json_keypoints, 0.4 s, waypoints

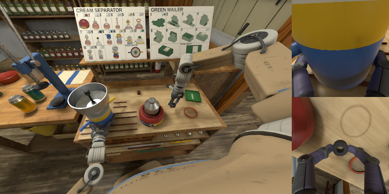R 396 -381 76, 0 0 -100, 27 -96 0, 27, tips 0 -22 145, 0 22 146. L 507 90 52, 97 -16 -18, -16 -99 0, 126, tips 0 73 145, 0 -72 146. Base. Head -24 47. Camera 91 -34 605, 62 -28 -73, -41 -91 0
{"right": {"points": [396.9, -380.3, 195.8, 390.0, -357.9, 75.8, 402.9, -403.2, 75.9], "thumb": [0.0, -22.2, 145.4], "index": [0.0, 21.5, 146.2]}, "left": {"points": [390.1, 108.9, 74.1, 494.9, 18.0, 52.1, 518.1, 162.2, 51.7], "thumb": [0.0, 73.3, 145.4], "index": [0.0, -71.7, 146.5]}, "base": [0.0, 0.0, 0.000], "head": [-0.419, 0.819]}

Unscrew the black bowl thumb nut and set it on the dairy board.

{"right": {"points": [394.6, -392.3, 148.5, 392.0, -376.8, 28.4, 397.8, -408.9, 28.6], "thumb": [0.0, -8.9, 140.8], "index": [0.0, 0.8, 138.8]}, "left": {"points": [389.7, 108.8, 73.3, 495.6, 24.2, 51.6, 516.7, 156.1, 51.4], "thumb": [0.0, 28.4, 150.3], "index": [0.0, -1.6, 143.5]}, "base": [0.6, -0.2, 0.001], "head": [-0.404, 0.815]}
